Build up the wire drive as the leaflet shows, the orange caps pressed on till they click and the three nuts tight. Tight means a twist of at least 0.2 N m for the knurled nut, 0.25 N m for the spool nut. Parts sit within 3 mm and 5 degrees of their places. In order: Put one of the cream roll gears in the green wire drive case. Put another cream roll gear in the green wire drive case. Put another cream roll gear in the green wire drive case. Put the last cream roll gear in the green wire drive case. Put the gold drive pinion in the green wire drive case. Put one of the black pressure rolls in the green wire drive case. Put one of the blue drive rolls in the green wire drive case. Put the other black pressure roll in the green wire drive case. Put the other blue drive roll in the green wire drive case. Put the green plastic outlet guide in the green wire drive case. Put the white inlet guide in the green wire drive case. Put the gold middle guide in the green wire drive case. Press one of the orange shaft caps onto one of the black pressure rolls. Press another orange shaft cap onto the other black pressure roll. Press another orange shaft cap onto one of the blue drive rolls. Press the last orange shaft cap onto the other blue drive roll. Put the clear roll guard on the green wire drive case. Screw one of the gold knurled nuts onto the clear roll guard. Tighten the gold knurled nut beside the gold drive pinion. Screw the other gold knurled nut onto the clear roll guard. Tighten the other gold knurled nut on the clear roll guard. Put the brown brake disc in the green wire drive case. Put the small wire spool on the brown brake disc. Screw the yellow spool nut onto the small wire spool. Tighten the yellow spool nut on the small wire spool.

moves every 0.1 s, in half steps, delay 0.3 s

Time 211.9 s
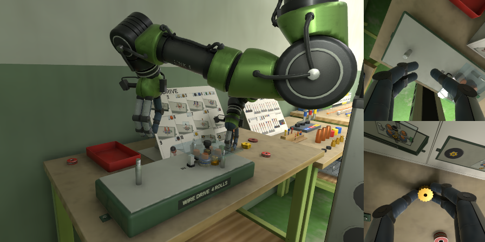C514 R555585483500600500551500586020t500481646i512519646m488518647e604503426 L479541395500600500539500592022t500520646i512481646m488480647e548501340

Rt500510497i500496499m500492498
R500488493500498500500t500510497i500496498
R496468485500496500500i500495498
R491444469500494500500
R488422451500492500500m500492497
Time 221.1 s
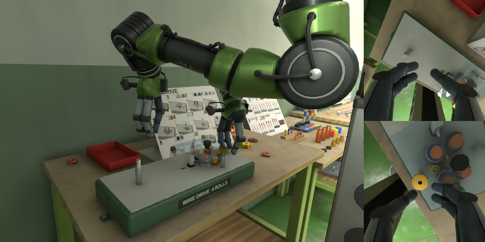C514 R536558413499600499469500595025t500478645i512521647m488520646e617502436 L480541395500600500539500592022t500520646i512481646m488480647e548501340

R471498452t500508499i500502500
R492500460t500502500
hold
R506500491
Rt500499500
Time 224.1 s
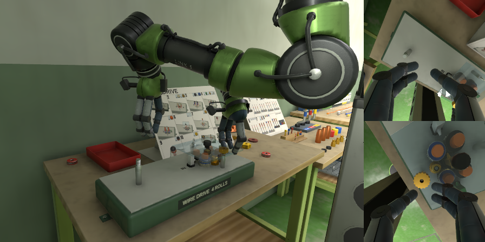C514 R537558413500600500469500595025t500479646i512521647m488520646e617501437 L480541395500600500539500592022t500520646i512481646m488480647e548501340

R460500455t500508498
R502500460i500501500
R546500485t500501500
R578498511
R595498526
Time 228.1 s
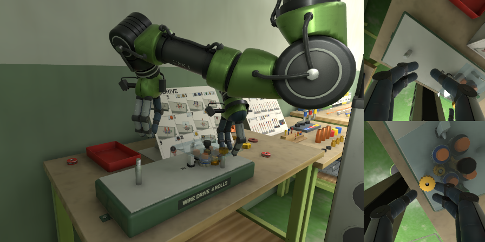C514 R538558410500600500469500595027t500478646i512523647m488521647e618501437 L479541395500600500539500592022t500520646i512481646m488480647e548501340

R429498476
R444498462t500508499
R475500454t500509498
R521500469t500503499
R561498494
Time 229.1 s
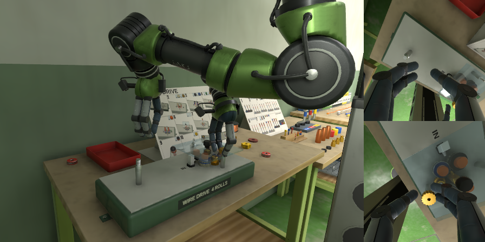C514 R531558407500600500469500595027t500479645i512520646m488526648e611502437 L479541395500600500539500592022t500520646i512481646m488480647e548501340

R454502492i500499500
R463500488
R478500491
R495500496
hold
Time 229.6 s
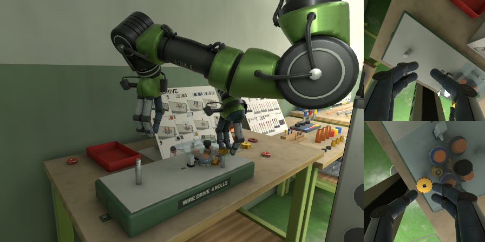C514 R534558410500600500469500595025t500479645i512521647m488520647e614502437 L479541395500600500539500592022t500520646i512481646m488480647e548501340

hold
hold
Rt500503500i500496500m500496500
Rt500504500i500495500m500495500
Ri500495500m500495500
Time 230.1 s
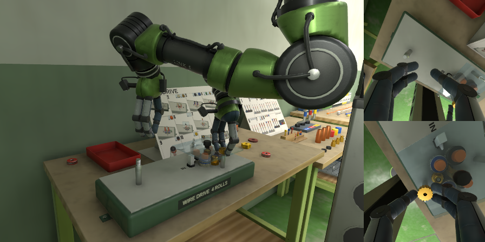C514 R532558409500600500469500595024t500479645i512521647m488520647e612502437 L479541395500600500539500592022t500520646i512481646m488480647e548501340

Rt500499500i500498500m500499500
Rt500508497i500493498m500493498
Rt500517493i500487495m500487495
R502500499500502500500t500524489i500481492m500481492
R502498499500512500500
R502498499501526502500t500523489i500482492
R500498500501536502500
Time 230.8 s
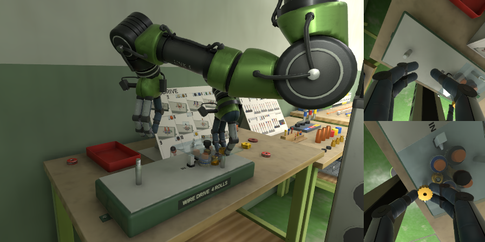C514 R532558409500600500469500595018t500482645i512516647m488516647e612502437 L479541395500600500539500592022t500520646i512481646m488480647e548501340

R502498499501540502500t500522490
R503498500500542500500
R503498500500542500500
R503498500498542501500
R503498500498540501500
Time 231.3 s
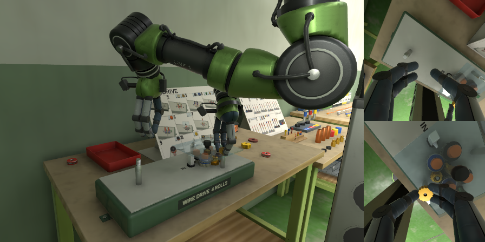C514 R531558409500600500486500599016t500483644i512515646m488516646e615502437 L479541395500600500539500592022t500520646i512481646m488480647e548501340

R503498500500534500500
R504498499500526500500i500484494m500481492
R504498499500520500500
R504498499500516500500
R504498499500516500500
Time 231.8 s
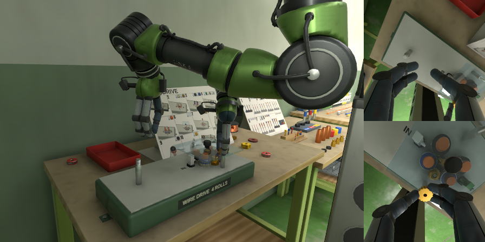C514 R531558409500600500514500599015t500483644i512514646m488516646e619501438 L479541395500600500539500592022t500520646i512481646m488480647e548501340

R504498499500514500500
R504498499500514500500
R504498499500514500500
R504498499500516500500
R504498499500516500500
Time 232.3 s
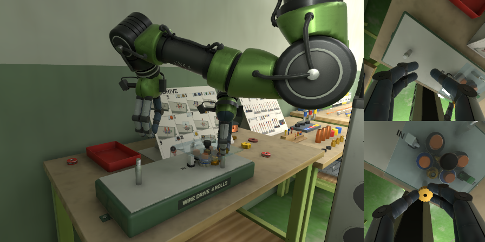C514 R531558409500600500526500597015t500483644i512514646m488516646e621501438 L479541395500600500539500592022t500520646i512481646m488480647e548501340

R504498499500516500500
R504498499500516500500
R504498499500516500500
R504498499500514500500
R504498499498514501500
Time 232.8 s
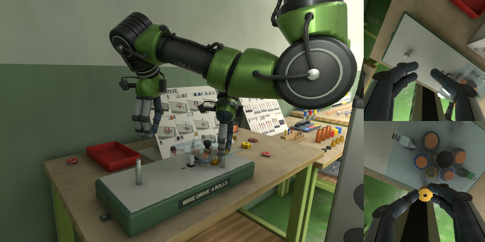C514 R531558409500600500535500594015t500483644i512514646m488516646e623500439 L479541395500600500539500592022t500520646i512481646m488480647e548501340

R504498499500514500500
R504498499500516500500
R503498498500516500500
R503498498500516500500
R504498499500516500500
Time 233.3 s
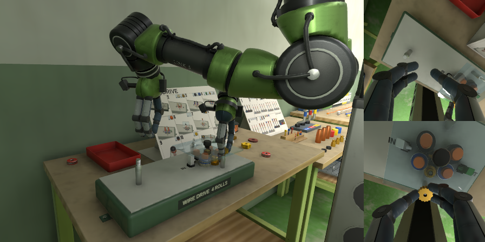C514 R531558409500600500544500590015t500483644i512514646m488516646e624500439 L479541395500600500539500592022t500520646i512481646m488480647e548501340

R504498499500516500500
R502500499500498500500
R502500499500494500500
hold
hold
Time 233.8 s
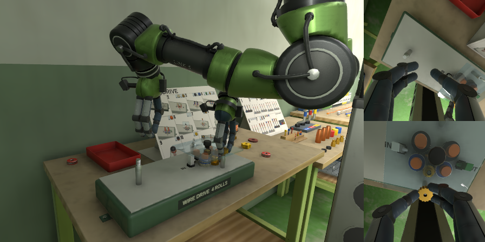C514 R531558409500600500553500585016t500483644i512514646m488516646e625499440 L479541395500600500539500592022t500520646i512481646m488480647e548501340

hold
Rt500519492i500487494m500482493
R502498499t500508497i500494498m500492497
Rt500499500i500501500m500501500
R502496499t500498500i500502500m500502500
Rt500497500i500503500m500503500
Rt500496500i500503500m500503500
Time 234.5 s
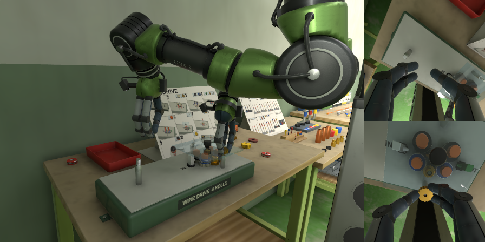C514 R531558409500600500550500586016t500483644i512515646m488517647e625499440 L479541395500600500539500592022t500520646i512481646m488480647e548501340

Rt500494501i500507500m500505500
R502500499t500496501
hold
hold
hold
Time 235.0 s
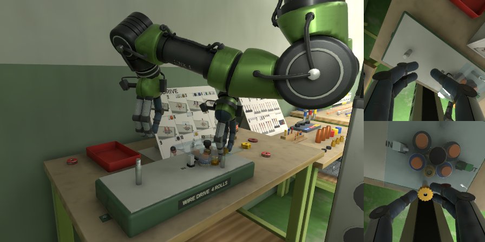C514 R531558409500600500551500586026t500478645i512519647m488521647e625499440 L479541395500600500539500592022t500520646i512481646m488480647e548501340

hold
R502496499
R502474499500502500500
R502446499500504500500
R500412500500508500500
R501388502500514500500
R505376514500520500500
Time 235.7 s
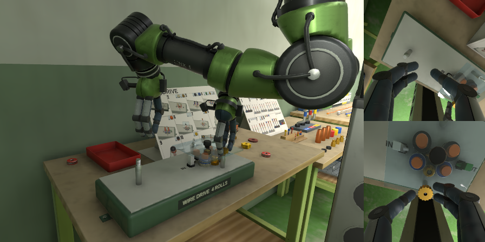C514 R531557409500600500551500586032t500475645i512524647m488524647e625499440 L479541395500600500539500592022t500520646i512481646m488480647e548501340

R512378529500526500500
R523408563500530500500
R534446597499532498500
R542478621500534497500
R545494632502534499500
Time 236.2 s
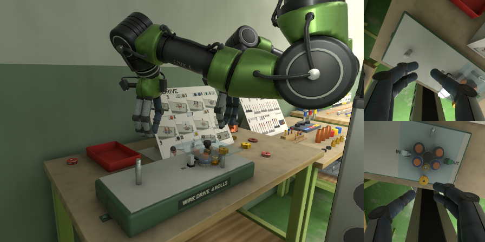C514 R531536411499600500560500580032t500475645i512524647m488524647e625499440 L479541395500600500539500592022t500520646i512481646m488480647e548501340

R546500633502534499500
R545500634503534500500
R545500634502534499500
R544502637502534499500
R544502637502526499500
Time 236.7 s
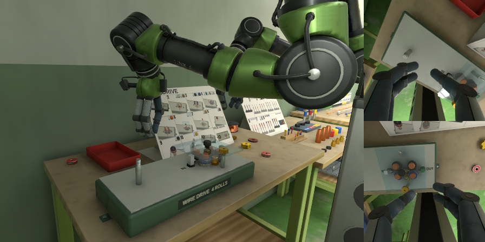C514 R539529434500600499577501564032t500475645i512524647m488524647e634496427 L479541395500600500539500592022t500520646i512481646m488480647e548501340

R546502636
R539502621503514500500
R534502600502520499500
R527502582502528499500
R525500572502534499500
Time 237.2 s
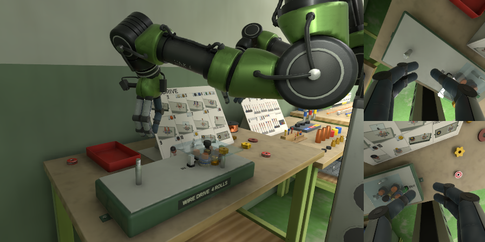C514 R548529462500600499589501546032t500475645i512524647m488524647e621497411 L479541395500600500539500592022t500520646i512481646m488480647e548501340

R530500585502536499500
R536500606502534499500
R540500625502534499500
R543500633502534499500
R546500636502534499500
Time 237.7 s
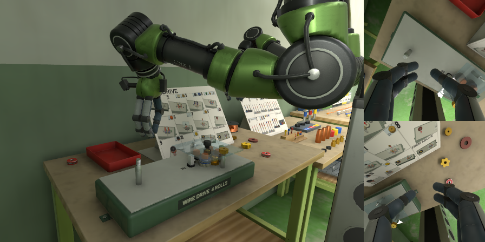C514 R555529481499600499596501529032t500475645i512524647m488524647e610500414 L479541395500600500539500592022t500520646i512481646m488480647e548501340

R546500636502534499500
R543516626502534499500
R538540612502532499500
R528576577502528499500
R517608542502520499500
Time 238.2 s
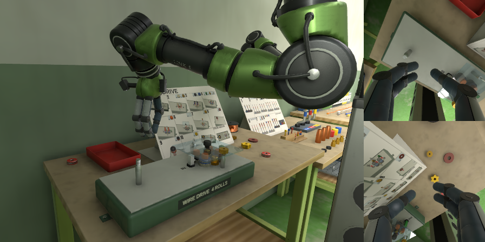C514 R563529508500600499600501505032t500475645i512524647m488524647e600503430 L479541395500600500539500592022t500520646i512481646m488480647e548501340

R507630512502514499500
R502640499502512499500
R501638494503512500500
R499630496503510500500
R501610494503508500500
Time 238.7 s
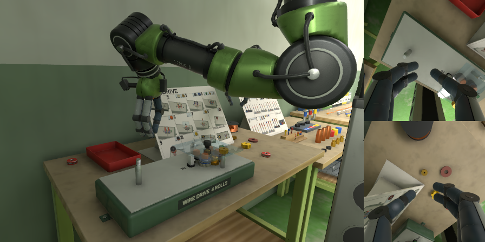C514 R569545524500600499599500486032t500475645i512524647m488524647e598503438 L479541395500600500539500592022t500520646i512481646m488480647e548501340

R502586496503506500500
R502552496
R500526497
R500508497
hold
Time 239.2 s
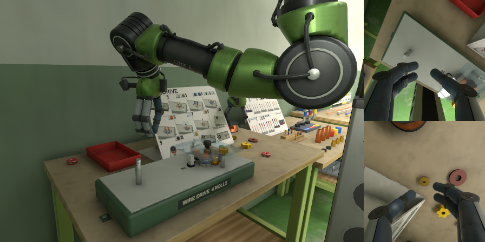C514 R569570524500600499598500479032t500475645i512524647m488524647e599503436 L479541395500600500539500592022t500520646i512481646m488480647e548501340

hold
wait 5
R500518497
R498540497
R496552498499500498500
R496550498
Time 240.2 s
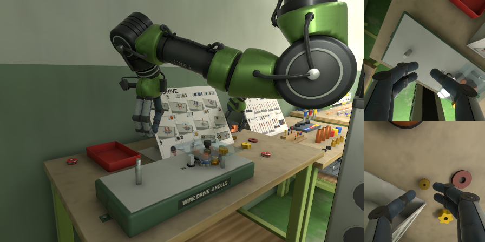C514 R569573523500600500598500479032t500475645i512524647m488524647e599503435 L479541395500600500539500592022t500520646i512481646m488480647e548501340

R499538498
R500528500
hold
hold
R500502497
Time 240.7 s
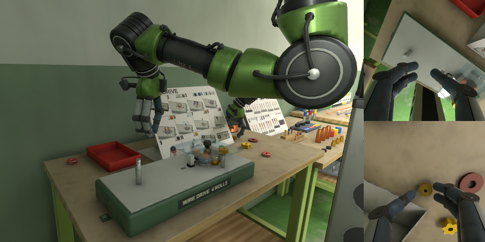C514 R568582523501600499598499478032t500475645i512524647m488524647e598503438 L479541395500600500539500592022t500520646i512481646m488480647e548501340

R500500497
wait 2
Rt500505500i500495500m500494500
hold
Rt500505500i500495500
Rt500505500i500495500m500494500
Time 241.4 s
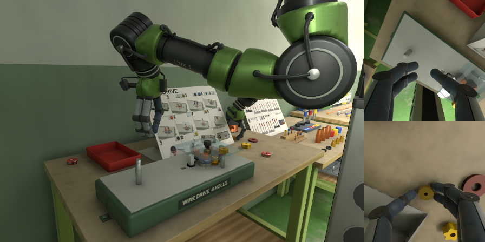C514 R568585523500600499598499479032t500475645i512524647m488524647e598503438 L479541395500600500539500592022t500520646i512481646m488480647e548501340

Rt500505500i500495500m500494500
Rt500502500i500494500m500494500
Rt500503499i500497499m500497499
Rt500508496i500495497m500495497
Rt500512495i500493496m500493496
hold
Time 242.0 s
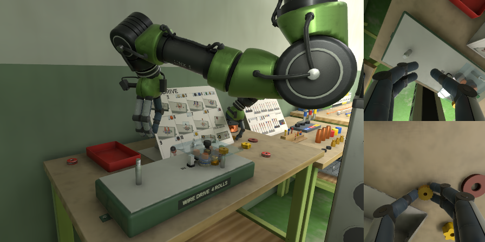C514 R568584523500600499598499479019t500482646i512518647m488517648e598503438 L479541395500600500539500592022t500520646i512481646m488480647e548501340

R508488497501498502500i500491497m500491497
R519470495501492502500
R530450487501482502500
R535434476500470500500
R521430461500462500500
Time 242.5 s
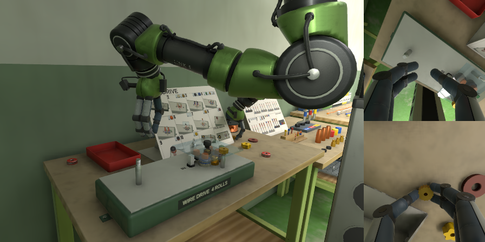C514 R568584523500600500598500479017t500483645i512518646m488517646e598503438 L479541395500600500539500592022t500520646i512481646m488480647e548501340

R497434447500456500500
R469440433500454500500
R449444426500452500500
R438444419499452498500
R432444414499452498500
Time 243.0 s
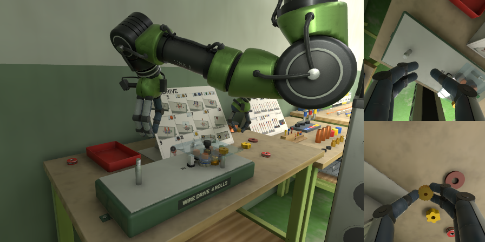C514 R572572518500600500600500499017t500483645i512518646m488516646e599503433 L479541395500600500539500592022t500520646i512481646m488480647e548501340

R428444409500450500500
R427450405498450501500
R426456400498450501500
R424464394498452501500
R423470393498452501500
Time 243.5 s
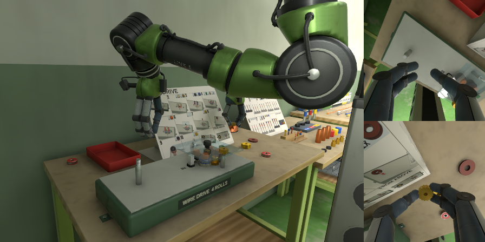C514 R560561502501600501594499533017t500483645i512518646m488516646e602503425 L479541395500600500539500592022t500520646i512481646m488480647e548501340

R422476391498452501500
R423480393498452501500
R423484393498452501500
R423486393498452501500
R425490391496452501500
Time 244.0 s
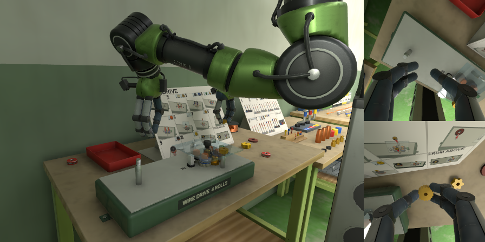C514 R544553481501600501577499564017t500483645i512518646m488516646e608502422 L479541395500600500539500592022t500520646i512481646m488480647e548501340

R425494391497452500500
R424500390498450501500
R424504390500452500500
R425510389500454500500
R434512400503460500500
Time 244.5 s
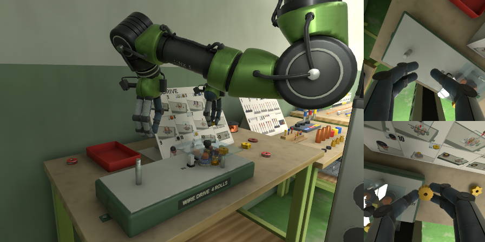C514 R528551459501600501551498586017t500483645i512517646m488516646e609502428 L479541395500600500539500592022t500520646i512481646m488480647e548501340

R447514420503468500500
R463514445503478500500
R481508469500488500500
hold
hold
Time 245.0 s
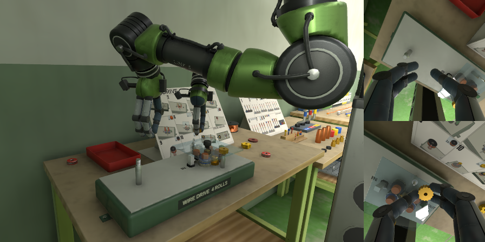C514 R513553438501600504521496598017t500483645i512518646m488516646e600503435 L479541395500600500539500592022t500520646i512481646m488480647e548501340

R502500499498500501500
R503500500
hold
hold
R503502500500500503500
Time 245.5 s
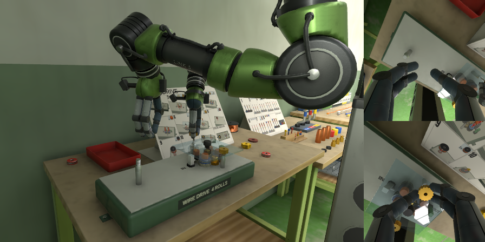C514 R510554435501600504516496599017t500483645i512518646m488516646e598503435 L479541395500600500539500592022t500520646i512481646m488480647e548501340

R504504499501500504500
R504508499
R504510499
R503514500
R503514500
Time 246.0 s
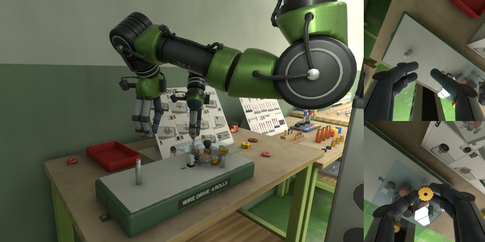C514 R511555435499600504516496599017t500483645i512518646m488516646e599503435 L479541395500600500539500592022t500520646i512481646m488480647e548501340

R502512499
R502508499
hold
hold
Rt500508497i500492497m500492497
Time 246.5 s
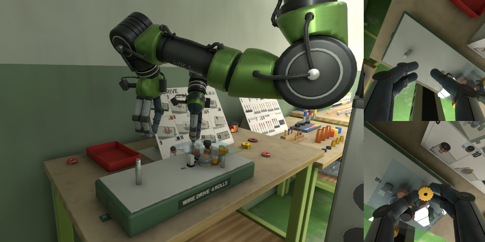C514 R511557435499600504516496599017t500483645i512517646m488516646e599503435 L479541395500600500539500592022t500520646i512481646m488480647e548501340

Rt500504499i500496499m500496499
Rt500499500i500501500m500501500
Rt500498500i500502500m500502500
Rt500498500i500502500m500502500
hold
Ri500501500
R514500499497498500500
R530502500492498499500i500499500
R538502507i500499500m500501500
R531500517494500499500i500499500
R504498522
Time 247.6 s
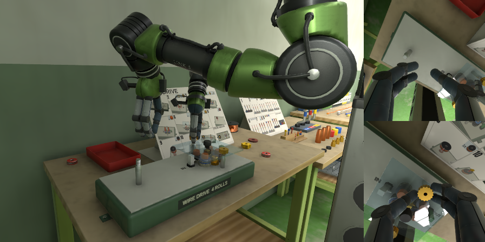C514 R512558435499600503516497599022t500480645i512520646m488519647e600503435 L479541395500600500539500592022t500520646i512481646m488480647e548501340

R473498518t500499500m500501500
R448500514i500501500
R430498513
R429500499
R443500478t500508499
